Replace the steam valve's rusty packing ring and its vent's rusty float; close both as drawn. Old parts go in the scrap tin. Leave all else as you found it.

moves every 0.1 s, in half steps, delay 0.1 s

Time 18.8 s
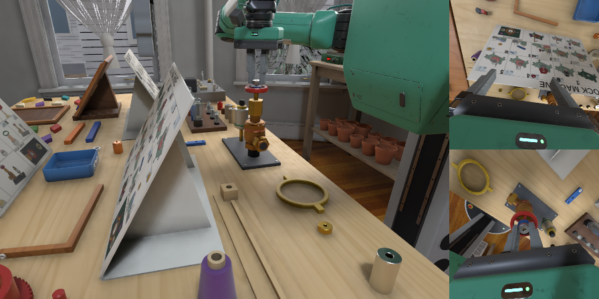C523 R519533434500600500411500545019e500501523 L468509369499600500481500598110e532471308

hold
hold
R496502497500500500512
hold
hold
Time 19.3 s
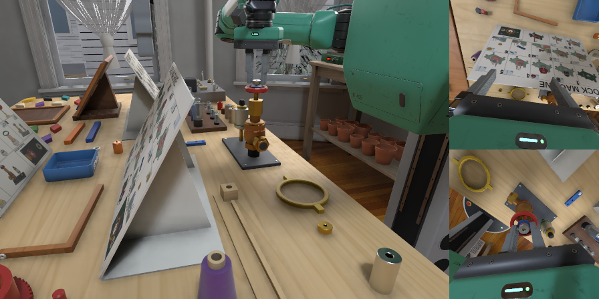C523 R519533434500600500410500543031e500501523 L468509370499600500481500598110e532471308

R497502499
R497502499500510500500
R499502498500550500500
R498502496500594500500e504464503
R496502497500614500500
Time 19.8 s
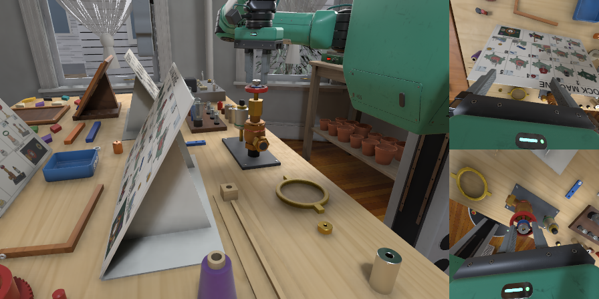C523 R519533434500600500424500565031e500500523 L468509370499600500481500598110e532471308

R496502497500618500500
R499502498500616500500e506460504
R499502498500616500500
R496500497500616500500
R496500497500618500500
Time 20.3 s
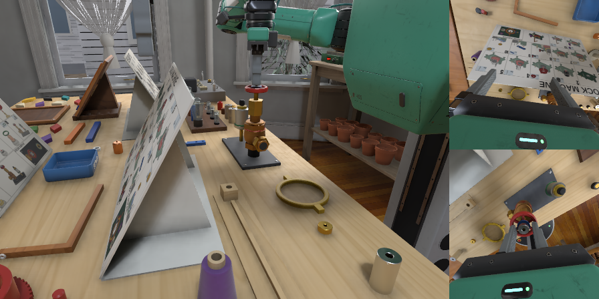C523 R519533434500600501526500597031e501494524 L468509370499600500481500598110e532471308

R497502499500618500500e510458506
R497502499500616500500
R498502496498616501500
R498502496500616500500e509464504
R496502497500616500500
